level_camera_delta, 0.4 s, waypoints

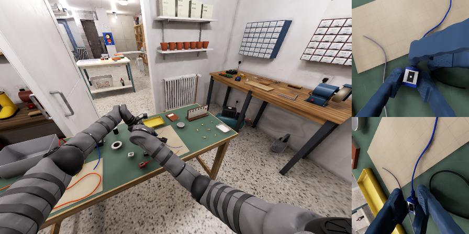R -137 548 541, 7 74 67, -4 67 -74, 22. L -176 566 564, 50 86 8, -6 13 -99, 24. Camera 594, 0 58 82, 100 0 0

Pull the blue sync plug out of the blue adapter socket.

R502518515500501500500 L500496499497493498477
